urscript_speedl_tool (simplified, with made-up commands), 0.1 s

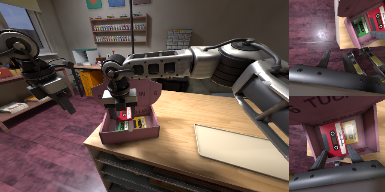R -84 263 313, -2 98 18, 99 0 14, 63. L -280 208 289, 9 99 14, 86 0 -51, 40. Base. Camera 1168, 0 48 88, 100 0 0

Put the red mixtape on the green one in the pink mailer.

right: speedl(in_tool([0.011, -0.018, 0.005, 0.00, 0.00, 0.00]), a=5)
right: rq_move(114)
left: speedl(in_tool([0.000, 0.000, 0.000, 0.00, 0.00, 0.00]), a=5)
left: rq_move(163)
set_base([0.000, 0.000, 0.00])
